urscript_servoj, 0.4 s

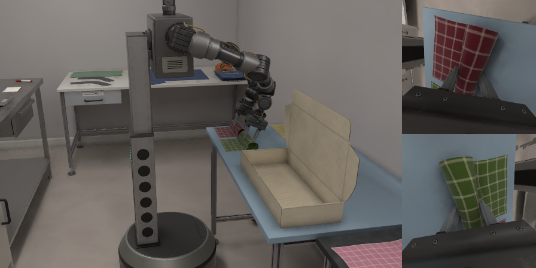R joints 71 2 -120 60 -64 17 64, 442 -90 32, -38 3 -92, -92 4 38, 46. L joints 70 2 -117 57 -69 15 55, 451 112 33, -38 2 -93, 93 -4 -38, 46. Torso joints 890. Base. Camera -221 -1989 776, 20 92 -34, 98 -21 -1
servoj([1.2338, 0.0283, -2.0864, 1.0531, -1.1155, 0.3051, 1.1237]) # right
rq_move(149) # right
servoj([1.2193, 0.0419, -2.0431, 1.0020, -1.1998, 0.2676, 0.9658]) # left
rq_move(149) # left
set_torso([0.890])
set_base([0.000, 0.000, 0.0000])

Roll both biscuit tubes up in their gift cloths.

servoj([1.2605, 0.1029, -2.0661, 1.3058, -1.0509, 0.0555, 1.2815]) # right
rq_move(155) # right
servoj([1.2309, 0.1476, -1.9893, 1.2798, -1.1341, 0.0126, 1.1206]) # left
rq_move(155) # left
set_base([0.000, 0.000, -0.0004])
